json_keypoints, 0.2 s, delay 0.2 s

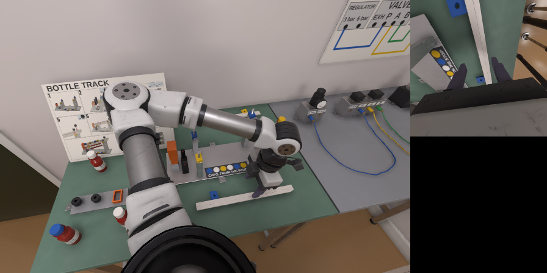R 482 -223 75, 0 16 -99, -100 1 0, 57. Base. Camera 247 -17 625, 64 -14 -75, -21 -98 0
{"arm": {"points": [482.5, -242.7, 193.4, 520.7, -223.9, 74.9, 444.0, -222.8, 75.1]}, "base": [0.0, 0.0, 0.000]}

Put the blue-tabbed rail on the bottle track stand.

{"arm": {"points": [466.7, -259.9, 185.1, 504.9, -240.1, 66.7, 428.2, -239.1, 67.0]}, "base": [-0.1, 0.1, 0.000]}
